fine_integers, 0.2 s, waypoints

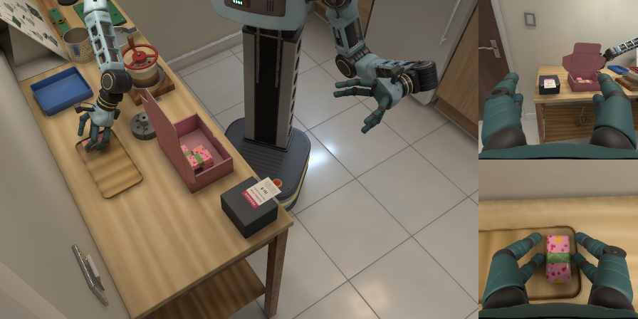R 581 -381 37, 48 -39 -79, -63 -78 0, 47, tips 19 -32 131, 19 31 131, -19 31 131, -19 -31 131. L 390 364 245, 70 -71 -7, -71 -70 6, 112, tips 19 66 131, 19 -66 131, -19 -66 131, -19 66 131. Base. Camera 1208 369 1070, -55 -22 -81, -34 94 -2
58091,-38106,3694,26212,-9285,9062,4708,1857,-3181,13131,1857,3148,13099,-1857,3135,13068,-1857,-3149,13099,38964,36354,24453,18291,-7058,16645,11170,1857,6612,13103,1857,-6615,13100,-1857,-6615,13100,-1857,6616,13100,0,0,0

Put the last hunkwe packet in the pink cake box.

58088,-38153,3661,26211,-9290,9056,3780,1857,-2681,13131,1857,2648,13099,-1857,2742,13069,-1857,-2649,13099,40084,35322,24723,18405,-7677,16374,9372,1857,5412,13103,1857,-5416,13100,-1857,-5416,13100,-1857,5416,13100,6,1,-1
